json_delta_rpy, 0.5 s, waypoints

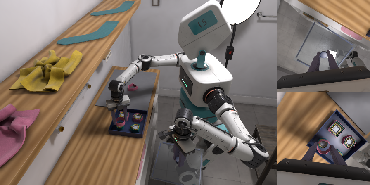R 549 34 67, 0 0 -100, -98 -21 0, 57. L 321 440 168, -1 0 -100, 25 -97 0, 29. Base. Camera 567 983 985, -12 -79 -60, -99 17 -3

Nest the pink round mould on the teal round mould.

{"right": {"position": {"x": 2.8, "y": -0.2, "z": -0.7}, "rotation": {"roll": 0.2, "pitch": -0.5, "yaw": 0.0}, "grip": 0.43}, "left": {"position": {"x": -0.2, "y": -0.2, "z": 0.8}, "grip": 0.15}}
